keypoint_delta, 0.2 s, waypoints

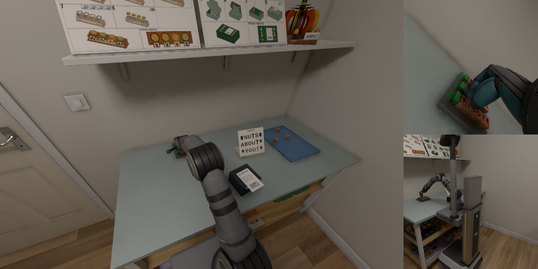R -151 605 642, -8 98 21, -34 -22 91, 0, tips 19 39 69, 14 42 105, 5 36 63. Base. Camera 676, 0 61 79, 100 0 0

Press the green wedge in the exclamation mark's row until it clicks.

R501520500t498499499i500498499m500500499 B500500500
